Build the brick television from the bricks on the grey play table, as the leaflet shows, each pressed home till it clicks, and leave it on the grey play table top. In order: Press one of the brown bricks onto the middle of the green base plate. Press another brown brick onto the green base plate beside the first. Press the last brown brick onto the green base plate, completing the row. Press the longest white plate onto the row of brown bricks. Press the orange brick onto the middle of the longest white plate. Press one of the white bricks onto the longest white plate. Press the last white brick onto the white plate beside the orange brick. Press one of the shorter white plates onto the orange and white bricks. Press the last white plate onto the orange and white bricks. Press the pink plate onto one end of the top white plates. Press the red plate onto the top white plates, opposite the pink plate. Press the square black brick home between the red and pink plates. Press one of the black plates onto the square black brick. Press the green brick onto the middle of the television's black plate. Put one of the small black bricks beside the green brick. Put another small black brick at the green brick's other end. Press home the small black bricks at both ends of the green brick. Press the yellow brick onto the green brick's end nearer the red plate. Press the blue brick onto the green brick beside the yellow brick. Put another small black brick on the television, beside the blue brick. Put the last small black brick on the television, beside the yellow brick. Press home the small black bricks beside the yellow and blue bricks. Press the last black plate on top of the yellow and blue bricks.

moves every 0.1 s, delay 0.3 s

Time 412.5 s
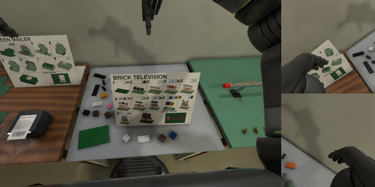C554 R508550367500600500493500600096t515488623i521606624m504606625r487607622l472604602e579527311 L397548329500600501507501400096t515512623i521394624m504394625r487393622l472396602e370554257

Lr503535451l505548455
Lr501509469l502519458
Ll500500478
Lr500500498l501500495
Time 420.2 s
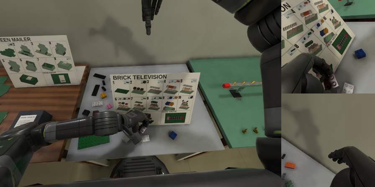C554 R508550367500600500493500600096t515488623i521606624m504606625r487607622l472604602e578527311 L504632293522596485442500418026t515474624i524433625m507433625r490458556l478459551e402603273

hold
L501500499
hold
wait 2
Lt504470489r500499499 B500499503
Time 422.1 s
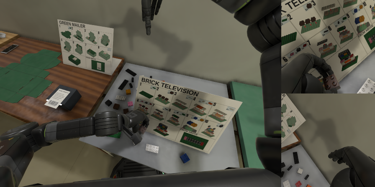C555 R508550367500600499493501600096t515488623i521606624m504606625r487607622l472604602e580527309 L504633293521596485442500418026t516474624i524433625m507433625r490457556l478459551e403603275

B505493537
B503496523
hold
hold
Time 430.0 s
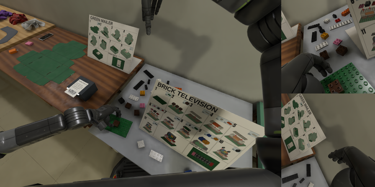C554 R508550367500600500493500600096t515488623i521606624m504606625r487607622l472604602e579527312 L469643310521597491456502410045t516483624i524424625m506424625r490459561l478460555e378588255

L524503541505500510500
L517509528503500507500r500500501l501500501
L510515516502500504500
L504512507
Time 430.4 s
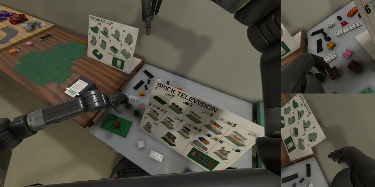C554 R508550367500600499493501600096t515488623i521606624m504606625r487607622l472604602e578527311 L478640328507600497456501410045t515483624i523424625m506424625r490459565l478461558e392593273

hold
hold
L501499499
L501499499
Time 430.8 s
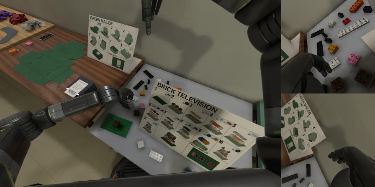C554 R508550367500600500493500600096t515488623i521606624m504606625r487607622l472604602e578527311 L483645336500600500455500410045t515483624i523424625m506424625r490459566l479461559e401595280

L501505499
L500514499
L500521498
L500520499e502506497
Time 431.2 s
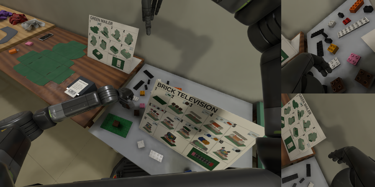C554 R508550367500600500493500600096t515488623i521606624m504606625r487607622l472604602e579527311 L483645337500600500456500410045t515483624i523424625m506424625r490459566l479461559e401595280

L500514499t500494500i500505500m500506500e501503499
L500506500t500489500i500511500m500511500
Lt500488500i500512500m500512500
Lt500489500i500510500m500506500
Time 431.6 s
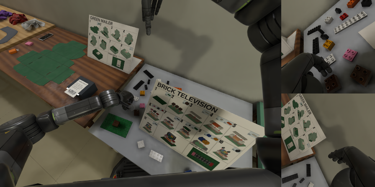C554 R508550367500600500493500600096t515488623i521606624m504606625r487607622l472604602e579527311 L483653336500600500456500410044t515483624i523424625m506424625r490459566l479461559e402598278

Lt500496499i500502500m500503499
Lt502483495i499506497m500508496r500500498l500500498
Lt503472490i498512495m500513494r500500497
Lt503469488i498514495m499514493r500500497l501500497
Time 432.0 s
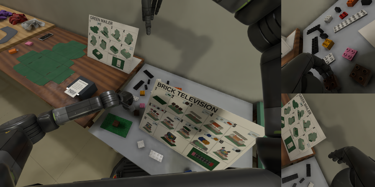C554 R508550367500600500493500600096t515488623i521606624m504606625r487607622l472604602e578526311 L483654337500600500456500410028t515476625i524433626m506433626r490459566l479461559e402598278

L500499499t503469488i498516495m499516493r500500497
Lt503470489r500500497l501499498
L500490499m500516494r500500497l500500498
L500473499r500500497l500500498
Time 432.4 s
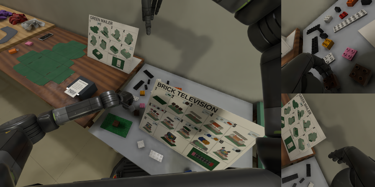C555 R508550367500600500493500600096t515488623i521606624m504606625r487607622l472604602e579526311 L483654337500600500456500410026t515474624i524433625m506433625r490460563l479461556e402598278

L493462493
L480463480500498500500r500499497l500499498
L467475466500496500500
L458486457500495500500
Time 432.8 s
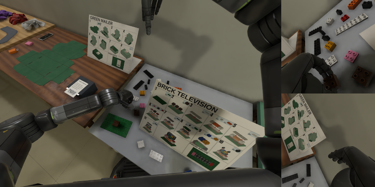C555 R508550367500600500493500600096t515488623i521606624m504606625r487607622l472604602e579526311 L483647336500600500456500410026t515474624i524433625m507433625r490460559l479460554e401597279

L455495454500496500500r500499499l500499499e458482457
L458497458500496500500e462478458
L468503467499497500500
L480514479r499499499
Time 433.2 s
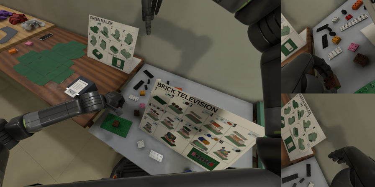C555 R508550367500600500493500600096t515488623i521606624m504606625r487607622l472604602e579526311 L469639323500600501460501408026t515474624i524433625m507433625r490459557l478459552e389591270

L491518490
L497511496
hold
L501499499500499501500
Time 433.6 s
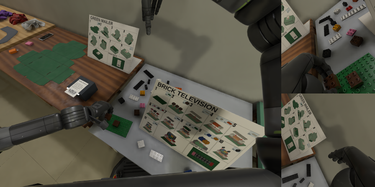C554 R508550367500600500493500600096t515488623i521606624m504606625r487607622l472604602e579527312 L458642312500600500463501407026t515474624i524433625m507433625r490458556l478459551e377585256

L501499499
hold
hold
L501502500501501500500
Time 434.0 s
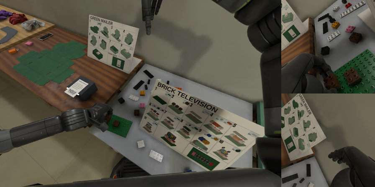C554 R508550367500600500493501600096t515488623i521606624m504606625r487607622l472604602e579527311 L457644311500600500464500407026t515474624i524433625m507433625r489457556l478459551e377585254

L501506500501502500500
L501512500
L501515500
L501513499
L501508499
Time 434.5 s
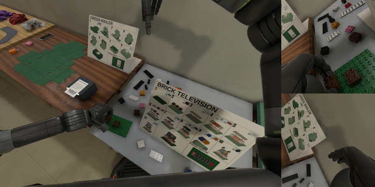C554 R508550367500600500493500600096t515488623i521606624m504606625r487607622l472604602e579527312 L457645311500600501463501407026t515474624i524433625m507433625r489457556l478459551e377586254

L501504499
L501502499
L500501499
L500502499
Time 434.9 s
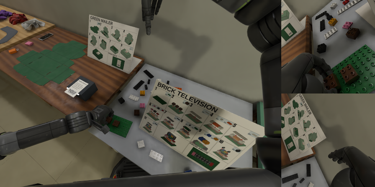C554 R508550367500600500493500600096t515488623i521606624m504606625r487607622l472604602e579527311 L457650311500600501462501407026t515474624i524433625m507433625r489457556l478459551e378588253

L500504499
L500506499499500501500
L499509499
L498511498
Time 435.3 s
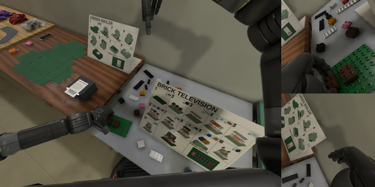C554 R508550367500600500493500600096t515488623i521606624m504606625r487607622l472604602e579527311 L457651311500600501462501407026t515474624i524433625m507433625r489457556l478459551e378589253

L498508498499500501500
L498508498
hold
hold
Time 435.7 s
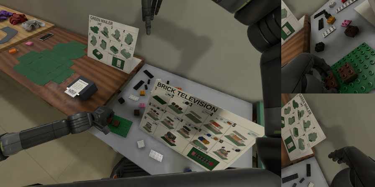C554 R508550367500600500493500600096t515488623i521606624m504606625r487607622l472604602e578527312 L457653312499600501462500407026t515474624i524434625m507434625r489457556l478459551e378589254

L499503499t501484496i499508498m499508497
L500499500500500500500t499500500i500501500m500501500
L501499500t500501500i500499500m500499500
Lt500501500i500498500m500498500
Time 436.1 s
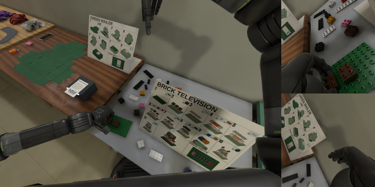C554 R508550367500600500493500600096t515488623i521606624m504606625r487607622l472604602e578527312 L457653312499600500462500408026t515474624i524433625m507434625r489457556l478459551e378589254

Lt500501500i500498500m500498500
L501496499t500502500i500497500m500497500
L501480500t500508500i500492500m500493500r500500503l500501502
L505465501500498499500t500506500i500494500m500493500r500501504l501502505
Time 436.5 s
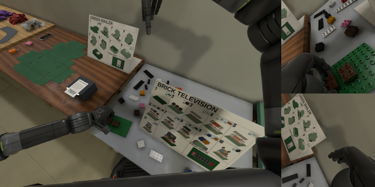C554 R508550367500600500493500600096t515488623i521606624m504606625r487607622l472604602e579527311 L457652312499600500462500408031t515477625i524431625m506432625r489457556l478459551e379589254

L522464508499492495500r501503504l500501504e509501520
L543476514497486491500i500499500r500501505e527520532
L558489519497483489500t500499500l500500502e544534538
L563497521497482489500r500500504e553539535
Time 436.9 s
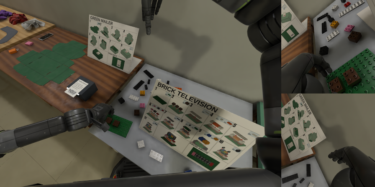C554 R508550367500600500493500600096t515488623i521606624m504606625r487607622l472604602e579527312 L458644312500600500464500407044t515483625i524425625m506424625r490458559l478460555e378587254

L560502519498483489500r500500502l501500502e554536529
L553503517499484490500r500500502e550530521
L539509512500488492500l501500502
L526514508501492495500
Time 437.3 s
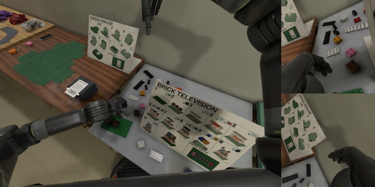C554 R508550367500600499493501600096t515488623i521606624m504606625r487607622l472604602e579527311 L481640320516599498486500401044t515483625i524424625m506424625r490460564l478460557e393598268

L512513503501496498500
L504505500l500501501
hold
hold
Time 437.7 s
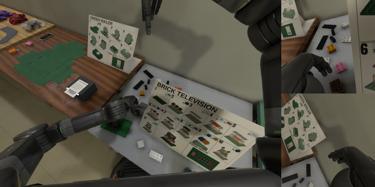C554 R508550367500600500493500600096t515488623i521606624m504606625r487607622l472604602e578526311 L496644325525597500502500400044t515482625i524424625m506424625r490459566l479460559e409608273

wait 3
L499499500
hold
hold
L500499499
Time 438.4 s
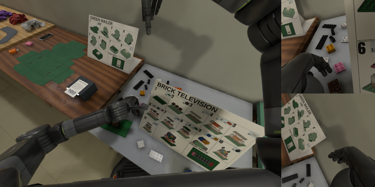C554 R508550367500600500493500600096t515488623i521606624m504606625r487607622l472604602e578527311 L496645325525597501502500400044t515482625i524424625m506424625r490459566l478461560e410609273

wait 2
L500510498500501499500
L501519498
L500522498
L501517499500500500500
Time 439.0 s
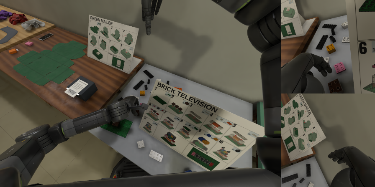C554 R508550367500600500493500600096t515488623i521606624m504606625r487607622l472604602e578527311 L496645325525597501502500400044t515482625i524424625m506424625r490459566l478461560e410609273

L500510499
hold
hold
L500499499t500497500i500502500m500503500
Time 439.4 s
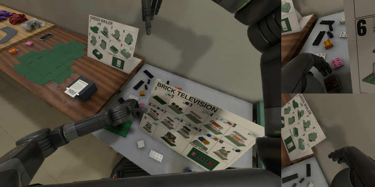C554 R508550367500600500493500600096t515488623i521606624m504606625r487607622l472604602e578527311 L496653325526597500501500400044t515482625i524424625m506424625r490459566l478461560e410611270

Lt500491500i500508500m500509500
Lt500488500i500511500m500512500
Lt500488500i500511500m500512500
Lt500495499i499501500m500502499
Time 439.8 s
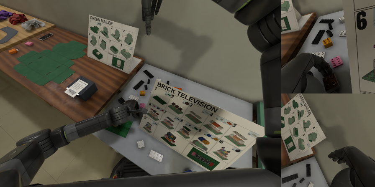C554 R508550367500600500493500600096t515488623i521606624m504606625r487607622l472604602e578527311 L496654325526597500501500400041t515481625i524425625m506425625r490459566l478461560e410612269

Lt501483494i499505498m499506496r500500498l501499498
Lt503471489i498511496m499511494r500500497
Lt503471489i498514496m499514494r500500497l501500497
Lt503471489i498516495m499516494r500500497l501500497
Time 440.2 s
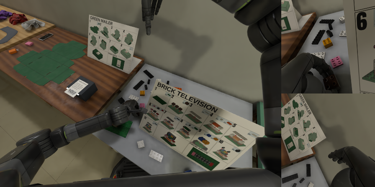C554 R508550367500600500493500600096t515488623i521606624m504606625r487607622l472604602e578527311 L496654325526597500501500400029t515475625i524432626m507432626r490460566l478461560e410612269

Lr500500497
L501497499r500500497l500500498
L500484500m500516494r500500497l500500498e499494507
L499470498500501500500e496490511
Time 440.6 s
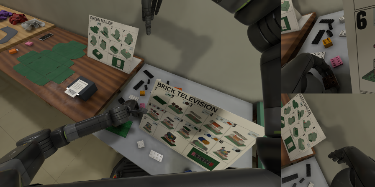C554 R508550367500600500493500600096t515488623i521606624m504606625r487607622l472604602e578527311 L496654325526597500501500400026t515472624i523431625m506432625r490460562l479460556e410612269

L492462491500506500500r500499497l500499498e485484508
L484466479500512500500e472481499
L474477467500516500500e458477485
L468490459500519500500t502471489r500499499l500499499
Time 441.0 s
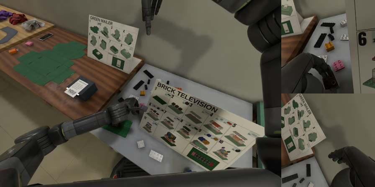C554 R508550367500600500493500600096t515488623i521606624m504606625r487607622l472604602e578526311 L496646324526596500500500400026t515473624i523432625m506432625r490460559l479460554e409610271

L469497459500519500500
L473500464500517500500
L483508475499512500500r499499499l500499499
L492517487499506500500
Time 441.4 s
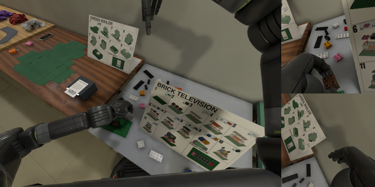C554 R508550367500600500493500600096t515488623i521606624m504606625r487607622l472604602e579527311 L485639311525597495478500403026t515473624i523432625m506432625r490458557l478459552e395601267

L498514496
L500506499500501500500
hold
hold
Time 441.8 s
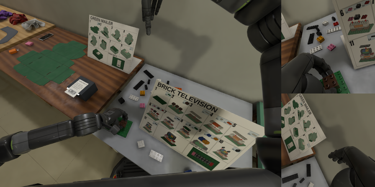C554 R508550367500600500493500600096t515488623i521606624m504606625r487607622l472604602e579527312 L479643302524597491464500407026t515473624i523432625m506432625r490458556l478458551e384595257

hold
L500502499501501499500
L500506499501502498500
L500512499
L500516499500501499500
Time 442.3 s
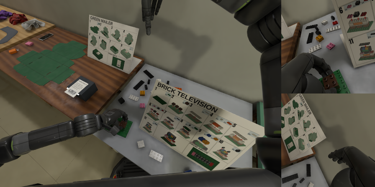C554 R508550367500600500493500600096t515488623i521606624m504606625r487607622l472604602e579527312 L479644302524597491463500407026t515473624i523432625m506432625r490458556l478458551e384595257

L501514499
L501509500
L501504500
hold
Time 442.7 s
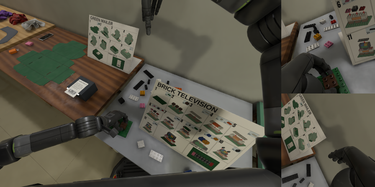C554 R508550367500600500493500600096t515488623i521606624m504606625r487607622l472604602e579527312 L479649302526596491461501408026t515473624i523432625m506432625r489458556l478458551e383596255

L500501499
L500502499
L500505499500500501500
L499507499
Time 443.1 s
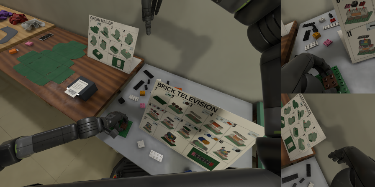C554 R508550367500600500493500600096t515488623i521606624m504606625r487607622l472604602e579527312 L479651303526596491461502408026t515473624i523432625m506432625r489458556l478458551e384597254

L498509499499500502500
L498511499
L498511498
hold
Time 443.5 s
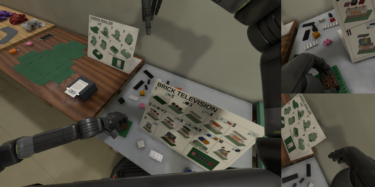C554 R508550367500600500493500600096t515488623i521606624m504606625r487607622l472604602e579527312 L479652303526596491461502408026t515473624i523432625m506432625r489458556l478458551e384597254

hold
L497512498498499502500
L496514498
L496515498
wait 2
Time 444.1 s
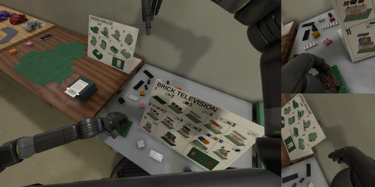C554 R508550367500600500493500600096t515488623i521606624m504606625r487607622l472604602e578527312 L479653303526596491461502408026t515474624i524433625m506434624r489458556l478458551e384598254

L499507498499500501500t502476492i499510497m499510497
L500500499500500500500t500492498i500504499m500504499e500499502
L501499499t500501500i499500500m500500499
L501497499t500502500i500499500m500499500
L501487499t500501500i500498500m500499500
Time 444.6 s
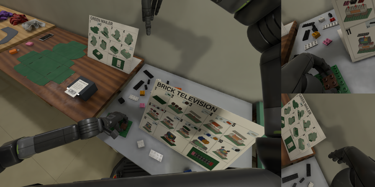C554 R508550367500600500493500600096t515488623i521606624m504606625r487607622l472604602e578527312 L479653303525596492461503408026t516474624i524433625m506433624r489458556l478458551e384598254

L501478498500500502500t500502500i500498500m500498500
L500479493499500509500t500506500i500495500m500494500r500501502l500501501
L499489487497500517500t500507500i500494501m500493501r501503503l501502504
L499495483496500522500t500505500r500501506l500501503
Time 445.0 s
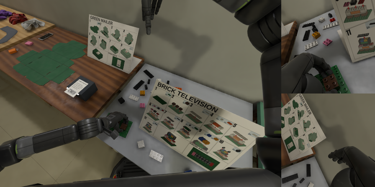C555 R508550367500600500493500600096t515488623i521606624m504606625r487607622l472604602e579526311 L479651302526596492461502408031t515477624i524431625m506432624r489458556l478458551e384597254

L498497484496499522500t500502500r500501504l501502505
L499498489497499514500r500500503l500500503
L500501495r500500502l500500503
L500502499t500499500r500500502l500500502
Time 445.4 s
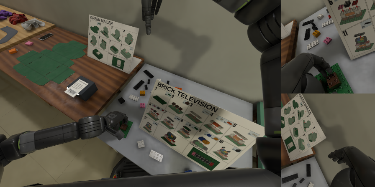C554 R508550367500600500493500600096t515488623i521606624m504606625r487607622l472604602e579526312 L478646298507599489462492408044t515483624i524425626m506425625r490460559l478459554e388598261

L500502500500500501500r500500502
L499505499r500500502
L499508498500500501500r500500502l501500501e500499500
L498511498499500502500
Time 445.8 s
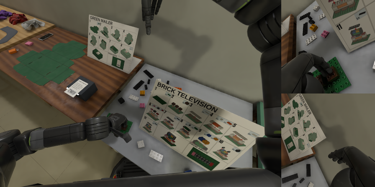C554 R508550367500600500493500600096t515488623i521606624m504606625r487607622l472604602e578526311 L477646296495599486464485408044t515483624i524424626m506424625r490460563l478460558e392600265

L497512498i500498500l501501501
L497512497m500498501
L497510496i500495500m500497502
L499501497497500501500m500496503
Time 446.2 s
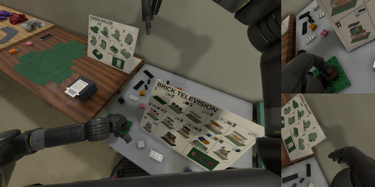C554 R508550367500600500493500600096t515488623i521606624m504606625r487607622l472604602e578527312 L476648296494599487464485408042t515483624i523426625m506425624r490460566l479460559e392600265

L500492498498500500500i501494501m500496503
L501488499i501495501m500496503
L502489500i500499500m500499500
L502493499i500502500m500501499
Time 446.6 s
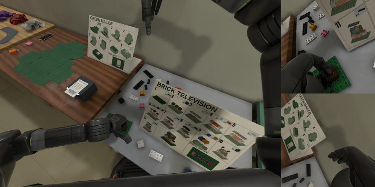C554 R508550367500600500493500600096t515488623i521606624m504606625r487607622l472604602e578527312 L476648296494599487464486408043t515482624i523425625m506425624r490460566l479461560e392600265

L501497499m500502499
hold
hold
L500488499
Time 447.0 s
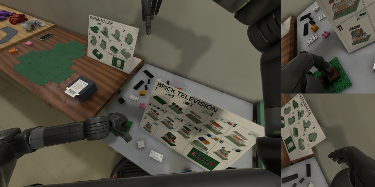C554 R508550367500600500493500600096t515488623i521606624m504606625r487607622l472604602e578527311 L477644296494599486464485408046t515482624i524422625m506422626r490460566l479461560e393600266

L500479499
L501481499
L501492499
hold
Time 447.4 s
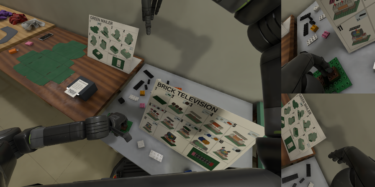C554 R508550367500600500493500600096t515488623i521606624m504606625r487607622l472604602e579526311 L477643296494599486464485408044t515482624i524423626m506423626r490460566l479461560e393599267

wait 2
Lt500503501i499496501m499505498
Lt500512502i497486502m499520487
Lt499522500i494481500m499527471
Lt500523498i495478497m500525459
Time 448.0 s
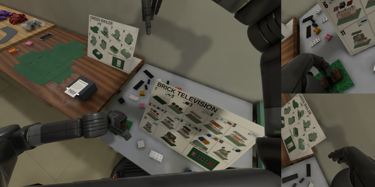C554 R508550367500600500493500600096t515488623i521606624m504606625r487607622l472604602e578527311 L477639296494599486464485408044t515482624i524423626m506423626r490460566l479461560e393598268

Lt500517497i494485496m501512466
Lm501504484
Lt500504499m500501494
Li500499500m500500496
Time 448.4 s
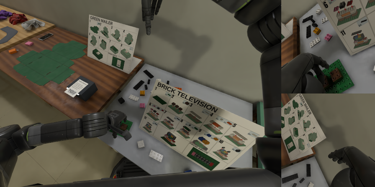C554 R508550367500600500493500600096t515488623i521606624m504606625r487607622l472604602e578527311 L477639296494599486464485408061t515503625i519402626m505453594r490460566l479461560e393598268

hold
hold
hold
hold
